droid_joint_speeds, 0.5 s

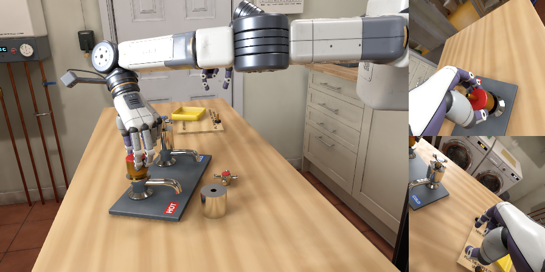R joints 81 24 -70 107 55 -87 56, 541 4 173, 0 0 -100, 93 36 0, 25, tips 15 19 124, 15 75 126, 7 44 74, -10 40 66, -21 40 59. L joints 92 27 -102 39 81 -116 147, 628 395 95, 0 0 -100, 75 -66 0, 33, tips 15 -21 124, 24 -70 125, 5 -68 125, -10 -43 56, -22 -41 51. Torso joints 693. Base. Camera 335 944 368, 24 -91 -35, -97 -24 -4

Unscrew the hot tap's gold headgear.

[0.00, 0.00, 0.00, 0.01, 0.00, 0.00, 0.00, 0.73, 0.000, 0.000, 0.000, 0.000, 0.000, 0.000, 0.000, 0.000, 0.000, 0.000, 0.000, 0.000, 0.000, 0.000, 0.000, 0.16, 0.31, -0.17, 0.83, -0.22, 0.32, -0.47, 0.51, -0.011, 0.087, 0.025, 0.006, -0.056, 0.013, -0.001, -0.054, 0.017, 0.000, 0.003, 0.003, -0.001, 0.002, 0.002, -0.001, 0.000, 0.000, 0.000]
